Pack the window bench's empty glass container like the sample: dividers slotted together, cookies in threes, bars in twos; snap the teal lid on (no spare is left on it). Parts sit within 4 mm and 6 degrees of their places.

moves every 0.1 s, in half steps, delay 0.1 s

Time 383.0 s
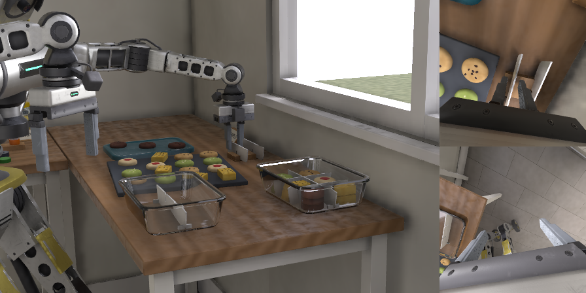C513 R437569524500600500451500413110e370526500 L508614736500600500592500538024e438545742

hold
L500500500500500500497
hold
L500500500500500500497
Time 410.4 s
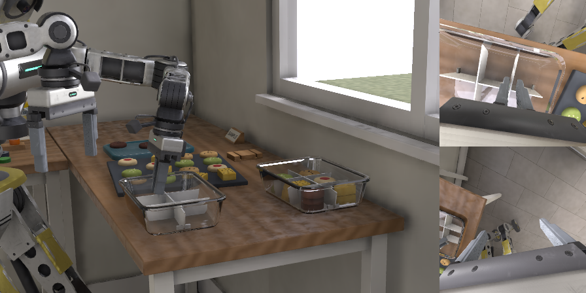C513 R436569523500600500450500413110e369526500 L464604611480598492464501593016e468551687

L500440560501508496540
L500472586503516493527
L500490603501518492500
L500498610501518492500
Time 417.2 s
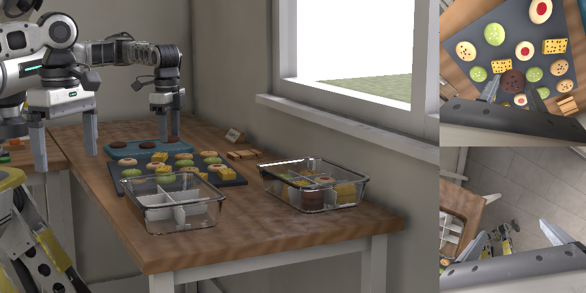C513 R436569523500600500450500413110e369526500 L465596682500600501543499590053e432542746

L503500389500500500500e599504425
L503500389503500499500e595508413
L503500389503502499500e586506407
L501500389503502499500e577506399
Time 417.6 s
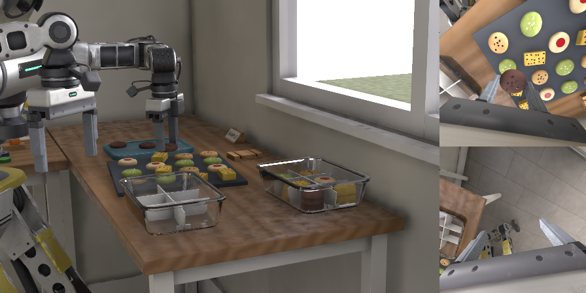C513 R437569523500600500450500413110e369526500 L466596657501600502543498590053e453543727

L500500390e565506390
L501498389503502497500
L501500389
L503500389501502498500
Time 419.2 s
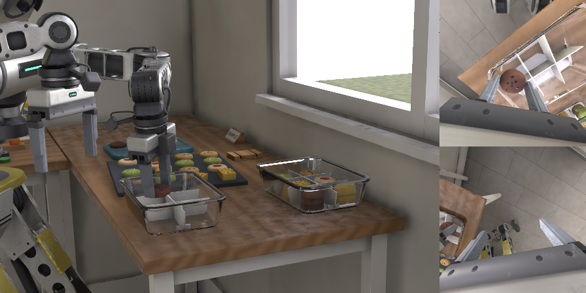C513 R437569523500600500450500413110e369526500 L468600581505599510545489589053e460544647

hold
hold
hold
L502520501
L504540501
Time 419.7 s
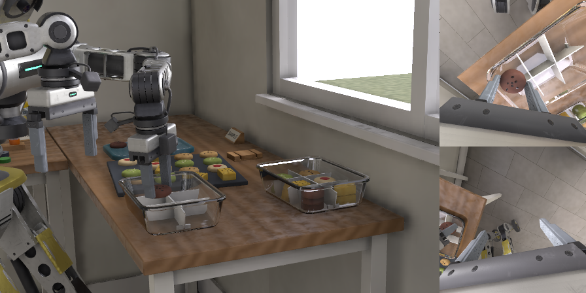C513 R436569523500600500450500413110e369526500 L468601581505599510545489589053e460545648

L503552503
L502552505
L502546505
L503540503
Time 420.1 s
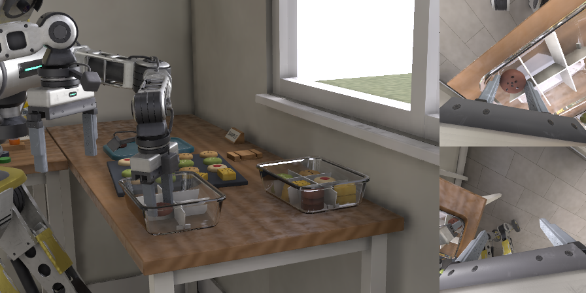C513 R436569523500600500450500413110e369526500 L469612582505599510545489589053e460551648

L501534503
L501526503
L501514503
hold
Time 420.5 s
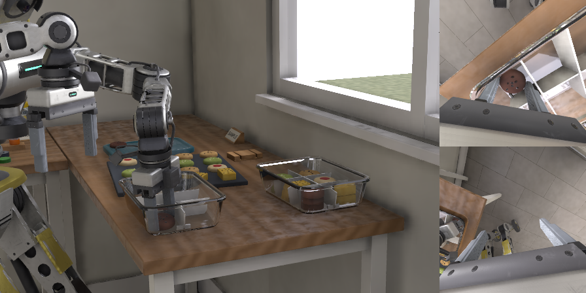C513 R436569523500600500450500413110e369526500 L469618583505599510545489589053e459554648

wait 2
L500500500500500500504
hold
L499486497
L498460495
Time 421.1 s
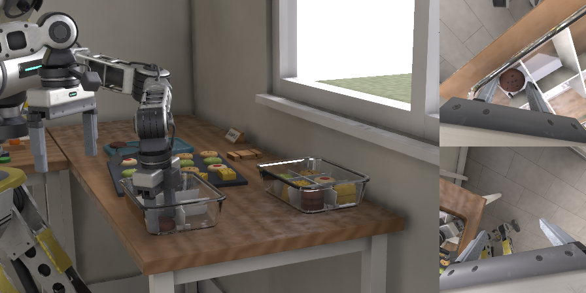C513 R437569523500600500450500413110e369526500 L469617583505599510545489589057e459553649

L496432494e506460500
L495414496e507450503
L496418520500500500503e516454524
L498436559499500502500
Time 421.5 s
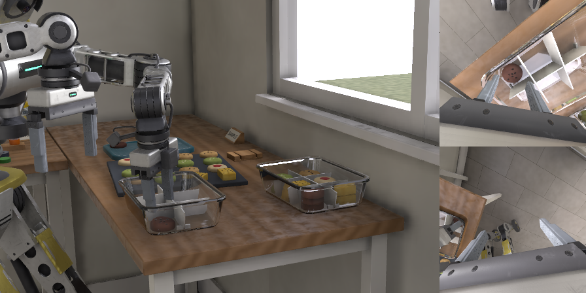C513 R436569523500600500450500413110e369526500 L468602582505599510545489589057e462544650

L501462591497500503500
L501484606497502503500
L499498611497502501500
L501502612497500503500
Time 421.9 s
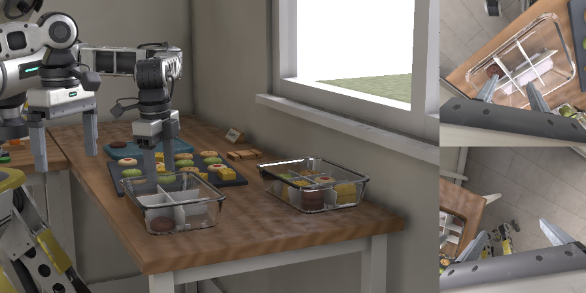C513 R437569523500600500450500413110e369526500 L468595602504600507546492588060e468543673

L500504614497500503500
L500504614499502504500e491502619
L501504612499502504500e481498617
L499504611e472498620
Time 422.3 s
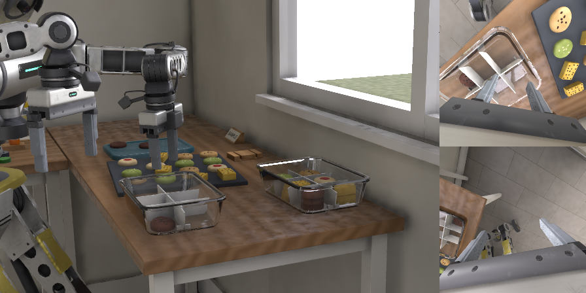C513 R437569523500600500450500413110e369526500 L468595626503600504547495588060e467544699

L496502613497500501500
L494500612497502503500
L492500611497502503500
L491502610
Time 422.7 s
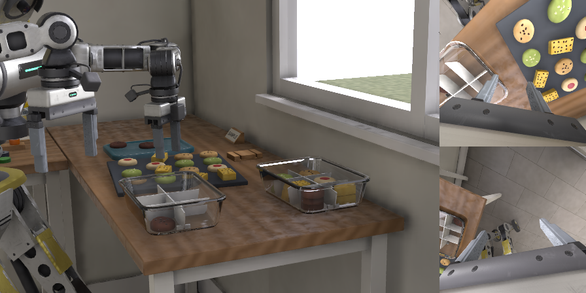C513 R436569523500600500450500413110e369526500 L467595650501600502548498588060e455544724

L486502611499500502500
L484500610499502502500
L482500611499502502500
L482502611
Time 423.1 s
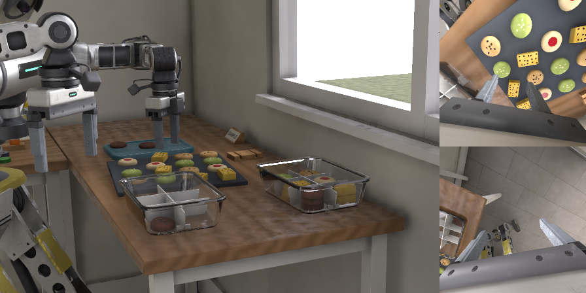C513 R436569523500600500450500413110e369526500 L464596674500600500549500587060e435543744

L480500610500500500500
L476500609
L472500609
L470500609502502501500
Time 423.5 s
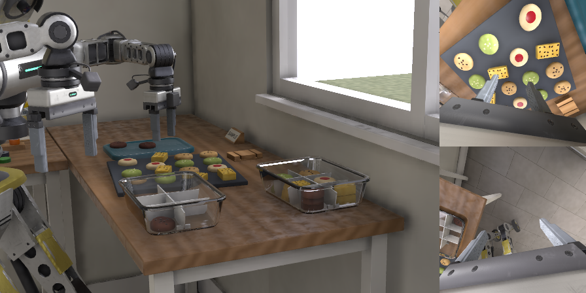C513 R436569523500600500450500413110e369526500 L460596698500600499549500587060e410538755

L470500609e392484513
L468502608e395488504
L466502607e400492497
L464500606502502501500
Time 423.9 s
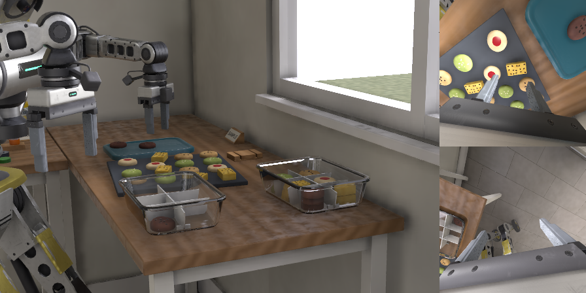C513 R436569523500600500450500413110e369526500 L453596722500600500550500587060e386535756

L466500607
L466500607500502500500
L466506607e449498486
L467514605e461504489
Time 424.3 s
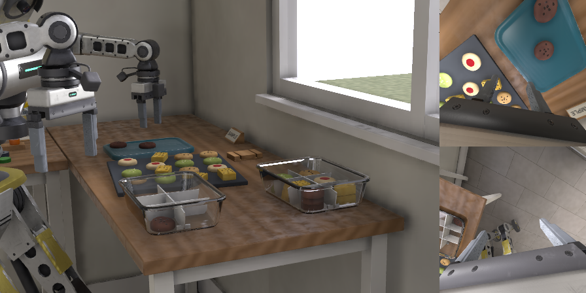C513 R436569523500600500450500413110e369526500 L445596745500600499551500586060e372534753

L472528592502502501500e477504493
L479540574
L492540548
L503530519
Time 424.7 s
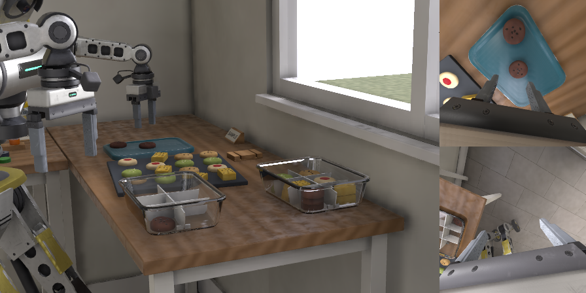C513 R436569523500600500450500413110e369526500 L440603763500600499551501586060e370535752

L506518500
L503508497
hold
hold
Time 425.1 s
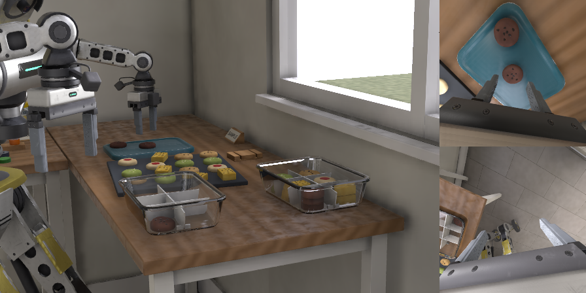C513 R436569523500600500450500413110e369526500 L440606764500600500552500586060e371535753

hold
hold
L500514500
L502530501
L502536501
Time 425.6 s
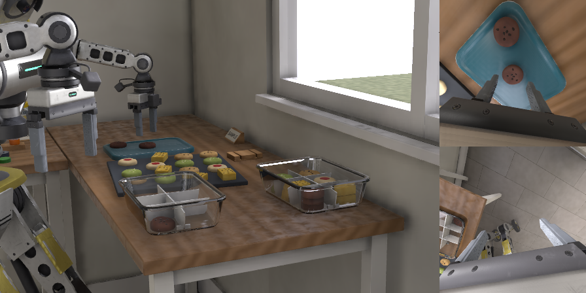C513 R436569523500600500450500413110e369526500 L441609764500600500551500586060e372535753

L500534500
L500530500
L500528500
L500518500
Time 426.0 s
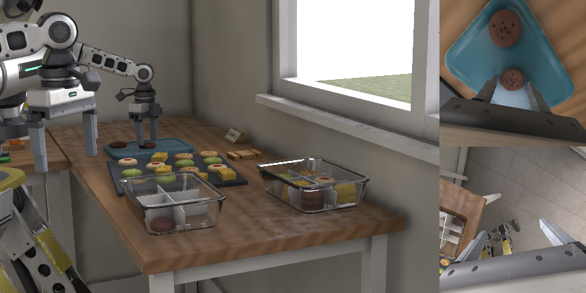C513 R436569523500600500450500413110e369526500 L441616764500600500551500586060e374536753

hold
hold
L500498500500500500497
L500500500500500500496
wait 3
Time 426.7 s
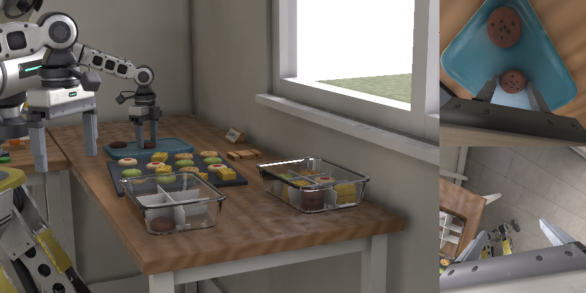C513 R436569523500600500450500413110e369526500 L441617764500600500551500586056e374536754

L501498498500500500497
hold
L500500500500500500497
hold
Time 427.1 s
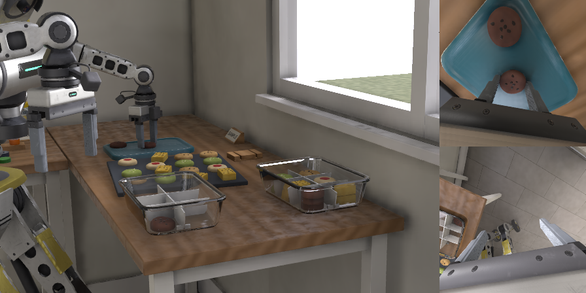C513 R436569523500600500450500413110e369526500 L441617764500600500551500586053e374536754

hold
L500500500500500500496
L500500500500500500509
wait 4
L500470500e486506497
L501438498e479500494
L503416488
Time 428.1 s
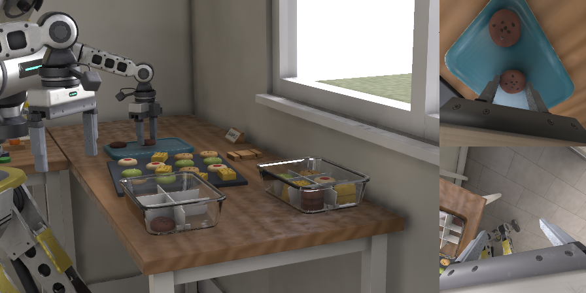C513 R436569524500600500450500413110e369526500 L441610764500600500551500586053e372536753

L508412473
L518434445
L527464416
L533486401e530504510
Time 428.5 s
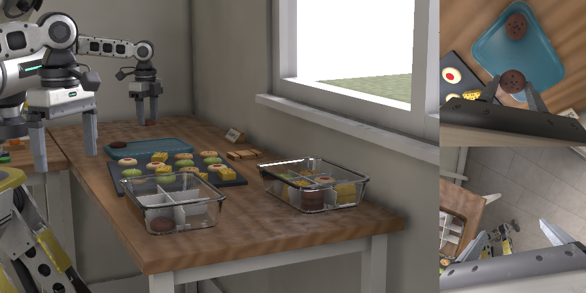C513 R436569523500600500450500413110e369526500 L444596753500600500551500586053e373533753

L532496397498498499500e541512512
L532500397
L534500397
L534500397
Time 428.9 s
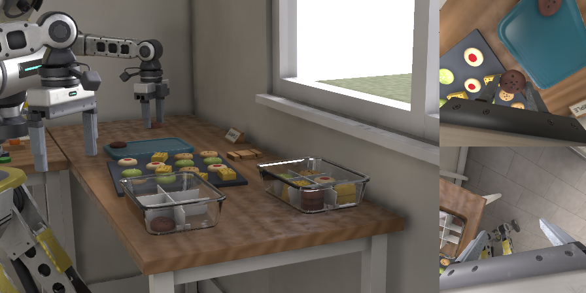C513 R436569523500600500450500413110e369526500 L451596730500600500551500586053e384535755

L532500397
L530500398
L530500398
L529500395500498500500
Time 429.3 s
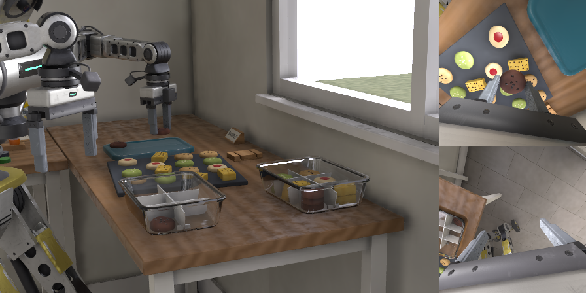C513 R436569523500600500450500413110e369526500 L458596708500600500551500586053e404537756

L527500394
L524500396
L520500396
L519500393e606512443
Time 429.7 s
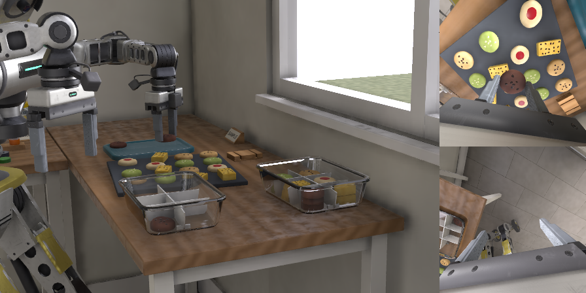C513 R436569523500600500450500413110e369526500 L463596685500600500550500587053e428542748

L517500393e601508435
L514498394e594508425
L510500392498498499500e586506420
L509500392e577506414
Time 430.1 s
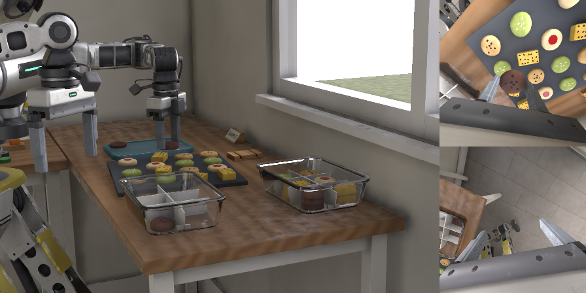C513 R436569523500600500450500413110e369526500 L467596662500600500549500587053e449543732

L508500393
L504500392
L502500391
L500500392
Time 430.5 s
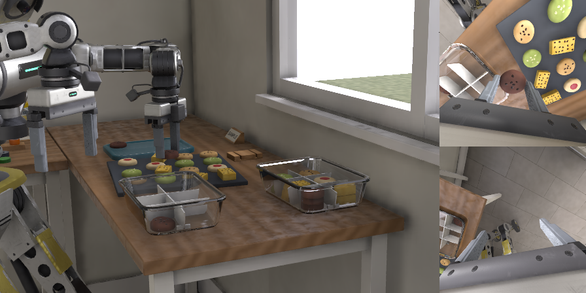C513 R436569523500600500450500413110e369526500 L468596638500600500549500587053e463545710

L500500392
L497500393
L497498393
L498498392498498499500e506494397
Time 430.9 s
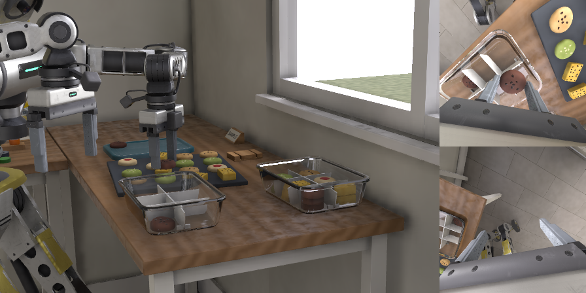C513 R436569523500600500450500413110e369526500 L467596615500600500549500587053e468546687

L500500392e498492396
L500502392e490492395
L499502394
L502506408
